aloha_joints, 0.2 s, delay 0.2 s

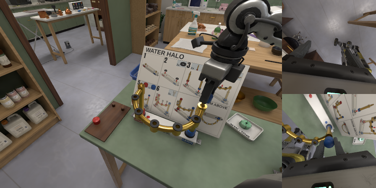R joints 101 84 -84 130 -78 102 -155, 304 -325 1086, 0 0 -100, 37 -93 0, 30. L joints 6 112 3 102 113 -94 12, 342 455 1150, 0 0 -100, 0 -100 0, 110. Torso joints 464. Base. Head -23 41. Camera 117 -33 1344, 69 -29 -66, -39 -92 0
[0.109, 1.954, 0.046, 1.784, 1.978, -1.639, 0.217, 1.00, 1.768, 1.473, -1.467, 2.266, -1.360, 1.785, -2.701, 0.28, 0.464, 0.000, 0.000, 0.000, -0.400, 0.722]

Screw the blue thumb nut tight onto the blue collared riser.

[0.109, 1.954, 0.046, 1.784, 1.978, -1.638, 0.217, 1.00, 1.751, 1.473, -1.468, 2.264, -1.373, 1.774, -2.812, 0.00, 0.464, 0.000, 0.000, 0.000, -0.398, 0.722]
